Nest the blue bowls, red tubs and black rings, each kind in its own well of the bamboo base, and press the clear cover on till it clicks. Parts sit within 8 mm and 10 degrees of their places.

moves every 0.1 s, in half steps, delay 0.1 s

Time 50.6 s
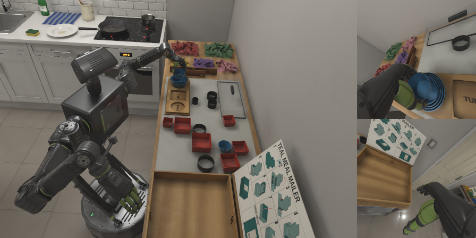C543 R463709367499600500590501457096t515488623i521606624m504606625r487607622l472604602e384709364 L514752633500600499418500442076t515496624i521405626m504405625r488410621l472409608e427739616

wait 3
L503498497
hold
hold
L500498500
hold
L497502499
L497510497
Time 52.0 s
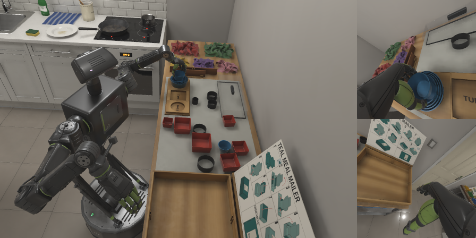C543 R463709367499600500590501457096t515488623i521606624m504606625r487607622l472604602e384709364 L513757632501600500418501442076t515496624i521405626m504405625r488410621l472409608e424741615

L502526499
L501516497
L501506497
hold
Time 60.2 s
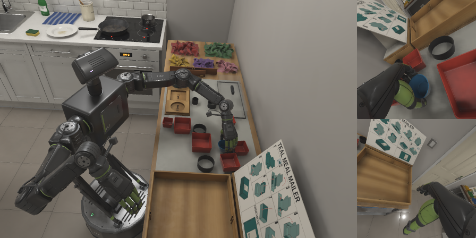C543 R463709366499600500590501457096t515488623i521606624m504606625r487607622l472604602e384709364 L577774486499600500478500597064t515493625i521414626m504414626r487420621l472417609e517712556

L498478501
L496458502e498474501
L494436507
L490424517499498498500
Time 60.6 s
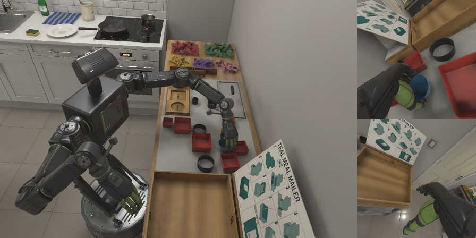C543 R463709366499600500590501457096t515488623i521606624m504606625r487607622l472604602e384709364 L577770486499600500478500597064t515494624i521414626m504415625r487421622l472417609e517709557

L481438546499494498500
L469460573500488500500
L460476592501486502500
L457480600500486500500e453484597
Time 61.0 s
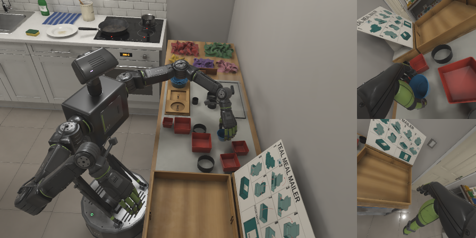C543 R463709366499600500590501457096t515488623i521606624m504606625r487607622l472604602e384709364 L573757495500600500473500596064t515494624i521414626m504415625r487421622l472417609e513702568

L456482604500484500500
L454482603500484500500
L454484603501484502500
L454486603501484502500
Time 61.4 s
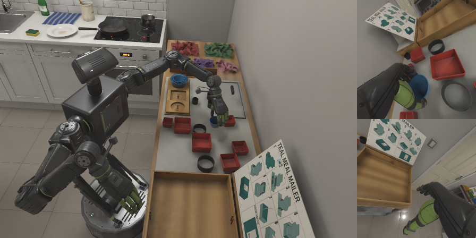C543 R463709367499600500590501457096t515488623i521606624m504606625r487607622l472604602e384709364 L564753516501600500462500593064t515494624i521414626m504415625r487421622l472417609e501701590

L456486603500484500500
L454488603500486500500
L454490603500486500500
L454490603501484502500t499488500m500503500
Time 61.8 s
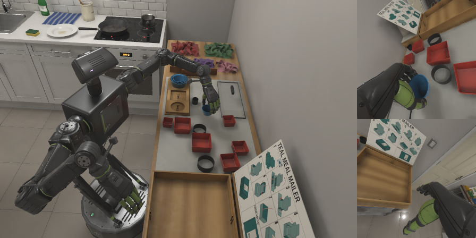C543 R463709367499600500590501457096t515488623i521606624m504606625r487607622l472604602e384709364 L554751539501600500451500587064t515494624i521414626m504415625r487421622l472417609e485708606

L454492603501484502500
L456492604500484500500e424552531
L456494603500484500500
L454496603501484502500
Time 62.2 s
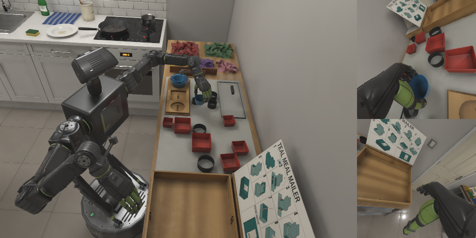C543 R463709367499600500590501457096t515488623i521606624m504606625r487607622l472604602e384709364 L545749561501600500441501581064t514494624i521414626m504414625r487421622l472417609e467719616

L454498603501484502500
L454498603500486500500
L456500603500486500500e444536503
L456502603501484502500e452534499
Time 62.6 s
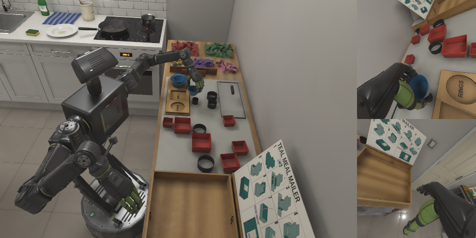C543 R463709367499600500590501457096t515488623i521606624m504606625r487607622l472604602e384709364 L535749584501600500432501573064t514494624i521414626m504414626r487421622l472417609e452728618

L456502603501484502500t501487500i500508499e455528498
L456504604501484502500
L457506602501484502500
L457508602503484501500
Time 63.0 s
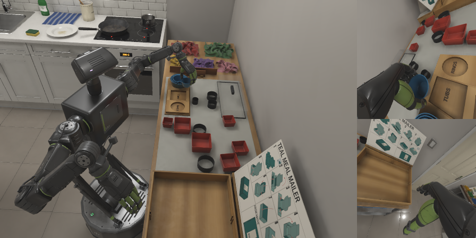C543 R463709367499600500590501457096t515488623i521606624m504606625r487607622l472604602e384709364 L525750606501600499424501565064t514494624i521414625m504414625r487421622l472417609e442734618

L458508597502486499500
L461508589500486500500e481506497
L472506565500490500500
L483504540503494501500
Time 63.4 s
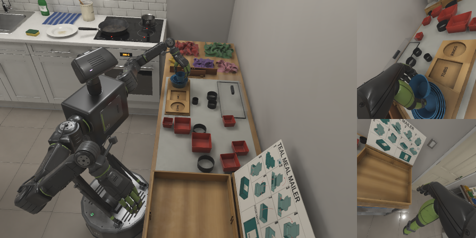C543 R463708367499600500590501457096t515488623i521606624m504606625r487607622l472604602e384708364 L516752627501600499417501556064t515494624i521414625m504414625r487421622l472417609e436736618

L493502518503496501500
hold
hold
Lt502488500i500508500
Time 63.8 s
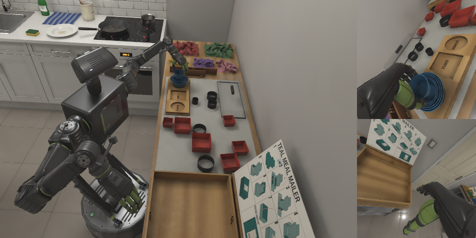C543 R463709367499600500590501457096t515488623i521606624m504606625r487607622l472604602e384708364 L514753633501600500415501553064t515494624i521414625m504414625r487421622l472417609e435736618

hold
hold
L500496496
L501496493
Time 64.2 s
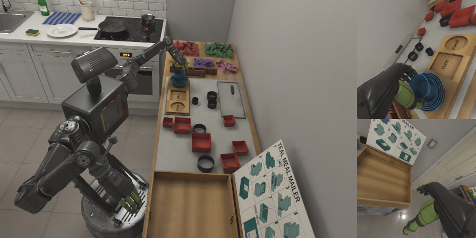C543 R463709367499600500590501457096t515488623i521606624m504606625r487607622l472604602e384708364 L514753633501600500415500553064t516494624i521414625m504414625r487421622l472417609e435735618

L500498496
hold
hold
L502510504
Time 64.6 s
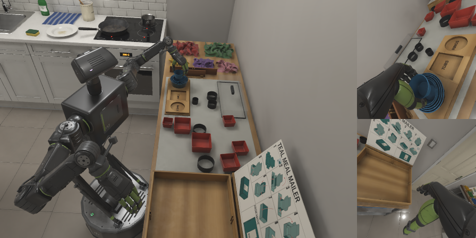C543 R463709367499600500590501457096t515488623i521606624m504606625r487607622l472604602e384708364 L514753633501600500415500553064t516494624i521414625m504414625r487421622l472417609e435736618

L503522507501500502500
L502534505
L500538500
L499532498502500499500t499488500m501504499
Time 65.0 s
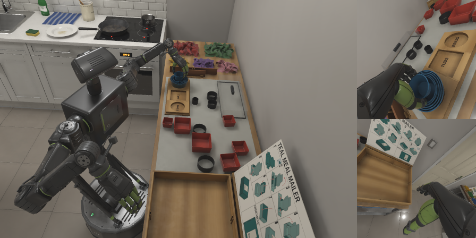C543 R463708367499600500590501457096t515488623i521606624m504606625r487607622l472604602e384708364 L514759634500600500415500553064t516494624i521414625m504414625r487421622l472417609e435736617

L499518498
L501506497
hold
hold
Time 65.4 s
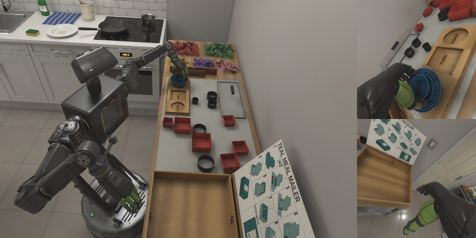C543 R463708367499600500590501457096t515488623i521606624m504606625r487607622l472604602e384708364 L514763634500600501415499553064t515494624i521414625m504414625r487421622l472417609e433738617

L499500498t501491500i500506500m500503500r500499500
Lt500497500i500502500m500501500r500499500
Lt500501500i500499500m500499500l500499500
L501494497t500503500i500497500m500497500r500497500l500497500
L502484490t500505500i500495500m500495500r500495500l500494500
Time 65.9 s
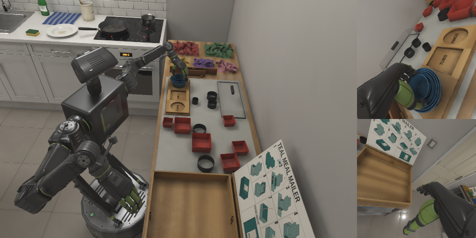C543 R463708367499600500590501457096t515488623i521606624m504606625r487607622l472604602e384708364 L514763634500600501415499553066t515495624i522414625m504414625r487420622l472417609e433738617

L506472478500498500500t500516499i500483500m500483500r500479500l500483495
L510470448500494500500t500523495i500474494m500475496r500470496l501479490e497506499
L517476418500492500500t500524491i500475489m500474492r500472493l501478487e494512496
L521484399500490500500t498515492m500482492r501483494e494510496
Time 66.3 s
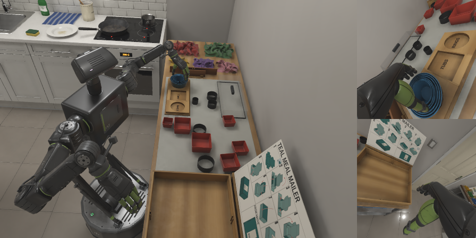C543 R463708367499600500590501457096t515488623i521606624m504606625r487607622l472604602e384709364 L515759628500600501414499551096t515511623i522395624m504397625r487400622l472401605e433738617

L522486392498488501500r500489494e499504498
L524488391498488501500t501503498l499495496e504500500
L524490391497490499500t502501499l499496496e514496502
L522492392497490499500e521492504
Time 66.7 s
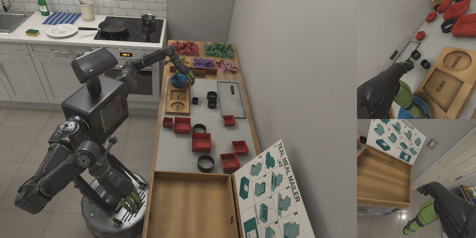C543 R463709367499600500590501457096t515488623i521606624m504606625r487607622l472604602e384708364 L520756606500600501410499544096t513525616i522381615m504380617r487380613l473386595e433739616

L522494392500488500500i499500500e531486506
L524494391500488500500e543480507
L524496391497488499500e551474506
L522498392497488499500e559470505
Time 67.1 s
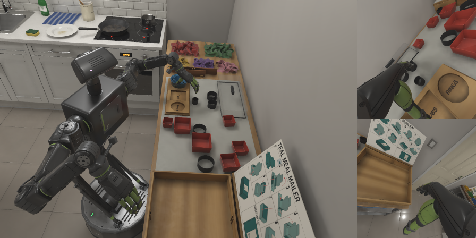C543 R463709367499600500590501457096t515488623i521606624m504606625r487607622l472604602e384709364 L525755583500600501407499537096t515526615i521380615m504379617r487379613l473386595e440736618

L522498392497488499500e574460500
L522502392498488501500e584452498
L522502392498490501500
L523504394499490498500
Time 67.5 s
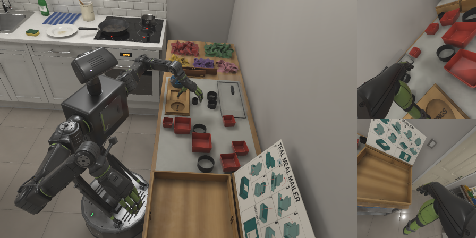C543 R463709367499600500590501457096t515488623i521606624m504606625r487607622l472604602e384709364 L530755559500600501404499528096t515526615i521380615m504379617r487379613l473386595e455727618

L523506394499488498500
L522508392498488501500
L522508392498488501500
L520510393497488499500e604432419
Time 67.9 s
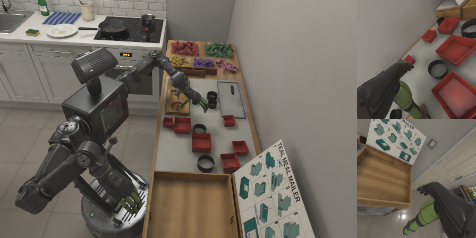C543 R463709367499600500590501457096t515488623i521606624m504606625r487607622l472604602e384709364 L535757536500600501402499520096t515526615i521381615m504379617r487379613l473386595e478713611

L520510393497488499500
L521510394499488498500
L521514394500488500500
L519514400500490500500e565474390
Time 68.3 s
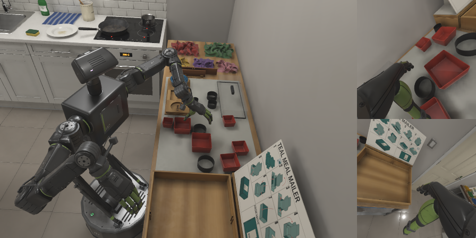C543 R463709366499600500590501457096t515488623i521606624m504606625r487607622l472604602e384708364 L540760513500600500401500512096t515526615i521381615m504379617r487379613l473386595e500700591

L517514409499492498500e550482399
L513514435497494499500e532490423
L506510460497496499500e518500453
L502504484
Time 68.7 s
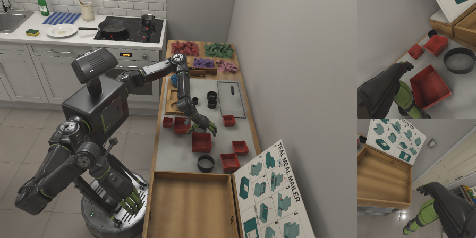C543 R463709366499600500590501457096t515488623i521606624m504606625r487607622l472604602e384709364 L544763494500600500400500505096t515526615i521381615m504379617r487379613l473386595e511696570

L499500498500498500500
hold
hold
hold
